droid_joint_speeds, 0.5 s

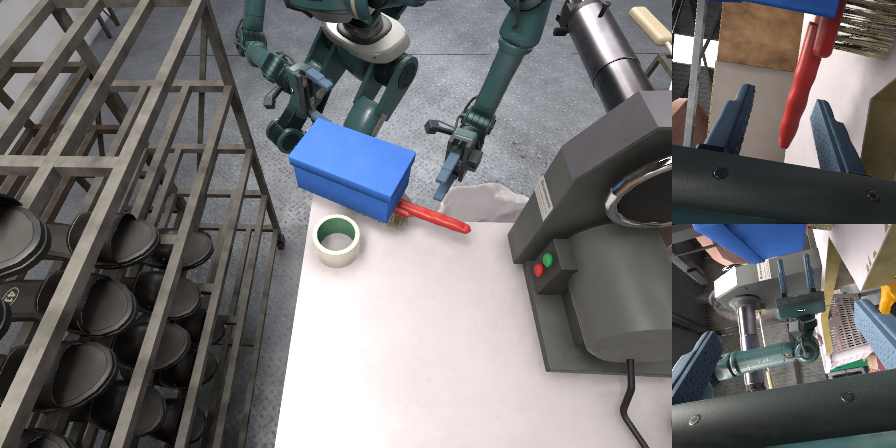R joints 21 3 -67 107 -118 27 -127, 256 255 102, -1 100 0, 0 0 -100, 110. L joints 17 113 -104 116 -78 -84 -98, 238 584 84, 96 29 -4, -5 4 -100, 48. Torso joints 271. Camera 710 829 730, -33 -43 -84, -74 67 -4

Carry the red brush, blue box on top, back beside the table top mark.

[0.00, 0.00, 0.00, 0.00, 0.00, 0.00, 0.00, 0.00, 0.06, -0.15, 0.20, -0.17, 0.09, 0.23, -0.03, 0.57, 0.000]
